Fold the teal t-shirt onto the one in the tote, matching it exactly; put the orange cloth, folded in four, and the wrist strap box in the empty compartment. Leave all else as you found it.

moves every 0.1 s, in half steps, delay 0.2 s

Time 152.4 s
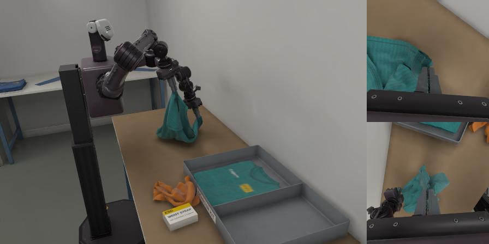C524 R482617611525596509428525435002e441558535 L512680671531594510568485428002e443596717

R523486487505512491500e494504492 L474456545495482496500e473450534
R518488491504510492500e499504496 L475462540496484498500e475470530
R514492495504508495500e500504497 L480470533497488500500e481482525
R509496495502504496500 L487480525497492500500e485482514
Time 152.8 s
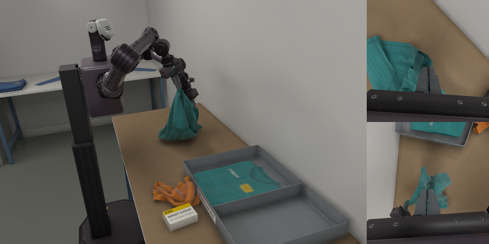C524 R489614607532594511424533444002e439559532 L507670681532594510578480440002e437586727

R503498498500502497500 L493490513
hold
hold
L498498501
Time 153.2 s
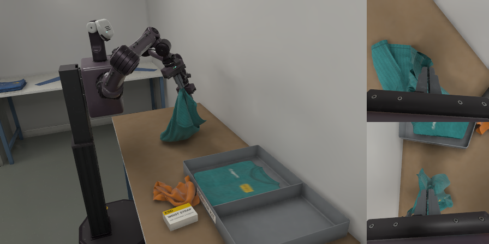C524 R491613606535593511423536447002e438560531 L504665686532594510581478446002e433582731

hold
R496496505
R495496506
hold
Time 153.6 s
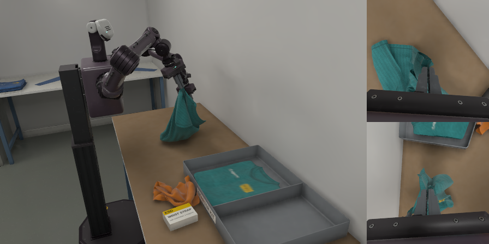C524 R491613606535593511423536448002e438560531 L505665686532594510581478446002e433582731

hold
hold
R496496501 L496496501
R496488501e502488503 L497488502e502492499
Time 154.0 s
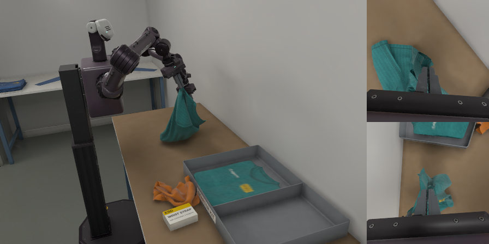C524 R491613606535593511423536447002e438560531 L505665686532594510581478446002e433582731

R497476502e502476503 L497476502e503478498
R497464502e502464503 L497464502e503468498
R496456501e502458503 L496456501e503462498
R496446501e501454504 L497446500e500456497
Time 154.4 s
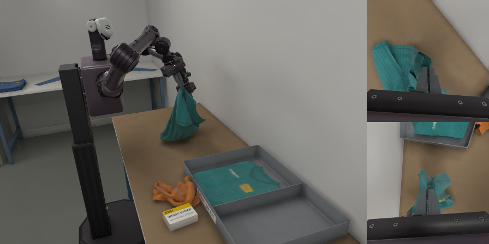C524 R491610606535593511423536447002e438557531 L505663686532594510581478446002e433580731

R496450501e501456504 L497450500e500458497
R496460501e504460502 L497462502e503464498
R498460501e504458502 L497462502e503462498
R498456501e502456503 L498458501e502460499
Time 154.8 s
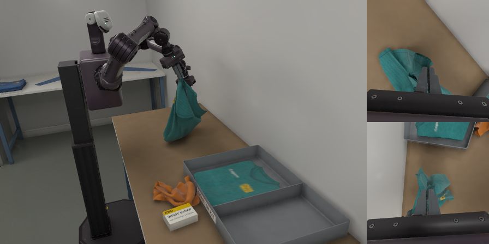C524 R491600606535593511423536448002e438548532 L504652686532594510581478446002e433570731

R497456502e502458503 L496456501e502462499
R494460502e504460502 L496460501e502464499
R494458502e504458502 L497458502e503462498
R497458502e504458502 L497458502e503460498
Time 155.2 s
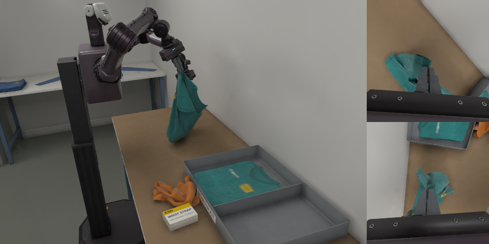C524 R491591606535593511423536447002e438539532 L505643686532594510581479446002e433561731

R498458501e502458503 L496458501e503460498
R496460501e502460503 L497460500e503462498
R496458501e502458503 L498460501e503462498
R496458501e504458502 L497460502e503462498
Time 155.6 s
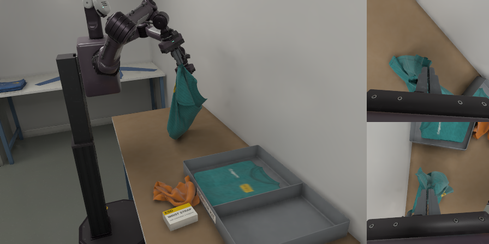C524 R491582606535593511423536447002e438530532 L504634686532594510581479446002e433552731

R497466502e506460501 L496466501e503466498
R497478502e506472501 L496478501e503476498
Re504488502
hold
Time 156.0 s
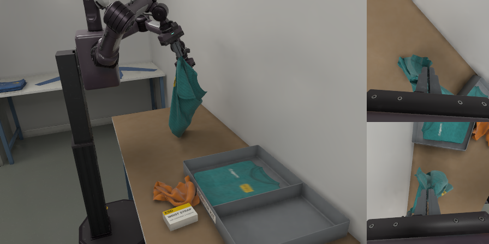C524 R491574606535593511423536447002e438521531 L505626686532594510581478446002e433543731

hold
hold
hold
R496496501 L493490508499496498500
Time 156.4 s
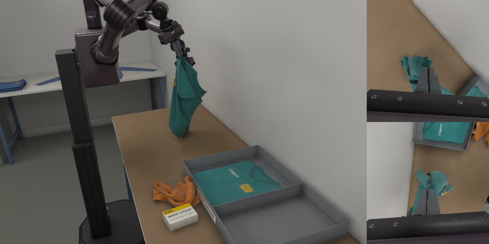C524 R491573606535593511423536447002e438520531 L505625686532594510581479446002e433542731

R499496498502502499500 L489482516498494497500
R502494499503504498500 L488474524498492497500e482482516
R503494498503504498500 L485468529496488495500e477470516
R508494497503504498500 L480460536495484494500e470472523
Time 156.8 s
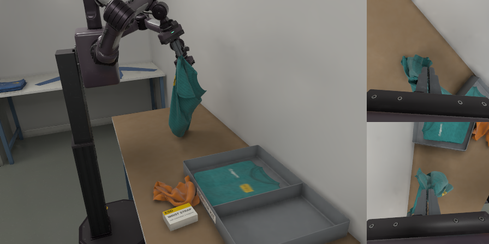C524 R492573606536593512423536448002e438520531 L504624687533594510582477448002e432542733

R509494495503506498500 L476456541494484495500e464470525
R510494497503506498500 L478454543494484495500e460466524
R512494499502506496500 L476454544494482495500e460472524
R513494497504506495500 L476454544495482494500e458470520
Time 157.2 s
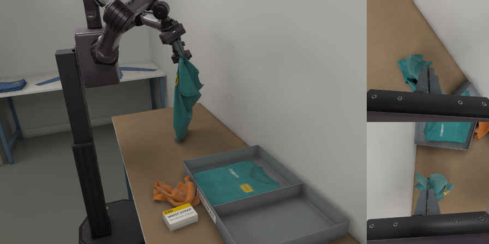C524 R494572605538592513421539452002e438521530 L500616695535593511586472458002e425535738

R513494497505506496500 L476454544495482494500e455472520
R514494499505506496500 L476456544494482495500e457484523
R516496501503506498500 L476456544494484495500e458492525
R515496503503506498500 L474456545495484494500e455482517
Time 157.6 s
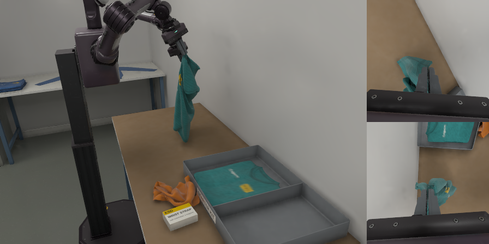C524 R497571604540590514420542457002e438522529 L496606704538592512590466471002e414528744

R515494503505506496500 L474456545495482494500e454480513
R515494503504506495500 L476456544494482495500e457490516
R515494503504506495500 L475456542494482495500e459496516
R516494505503506498500 L473458544494482495500e456490512
